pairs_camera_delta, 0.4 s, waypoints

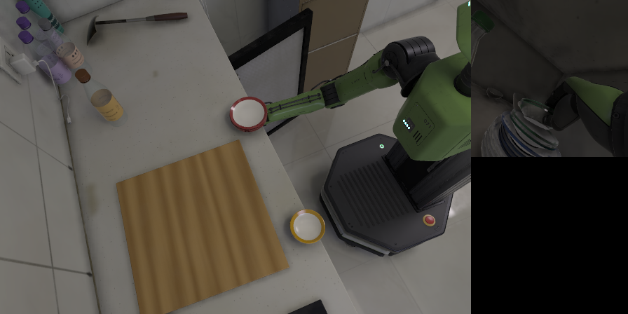R -110 -64 1266, -63 45 63, -75 -14 -65, 4, tips 15 35 124, 23 54 125, 9 54 125, -10 43 56. Base. Camera 1254, -11 -41 -90

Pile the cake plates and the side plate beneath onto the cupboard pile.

position x=+3 y=+2 z=+5 rotation rx=+0.1 ry=+0.6 rz=-0.2 grip=-4 thumb thumb_x=+2 thumb_y=+21 thumb_z=-8 index index_x=-2 index_y=-11 index_z=-5 middle middle_x=-4 middle_y=-11 middle_z=-6 ring ring_x=+0 ring_y=+0 ring_z=+0 | base forward=+0 left=+0 turn_left=+0.0
